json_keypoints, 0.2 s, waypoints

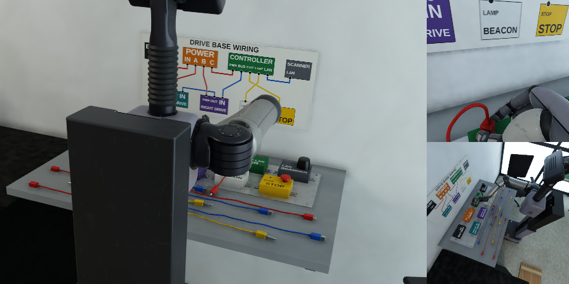R 676 40 63, 52 52 -68, 71 -71 0, 8, tips 16 25 104, 13 54 106, 6 38 53, -8 36 47. Base. Camera -851 -412 735, 88 28 -38, 32 -94 5
{"arm": {"points": [614.2, -23.1, 143.9, 666.4, 49.7, 62.9, 686.4, 29.8, 62.8], "thumb": [16.2, 25.0, 104.0], "index": [13.1, 53.6, 106.0], "middle": [5.8, 38.2, 52.7], "ring": [-8.4, 35.9, 47.1]}, "base": [0.0, 0.0, 0.000]}

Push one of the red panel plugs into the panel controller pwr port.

{"arm": {"points": [614.4, -23.2, 143.9, 665.1, 51.0, 62.9, 688.0, 28.3, 62.7], "thumb": [14.2, 22.1, 104.0], "index": [13.1, 56.6, 105.0], "middle": [5.8, 37.2, 55.7], "ring": [-8.4, 34.9, 51.1]}, "base": [0.1, -0.1, 0.000]}
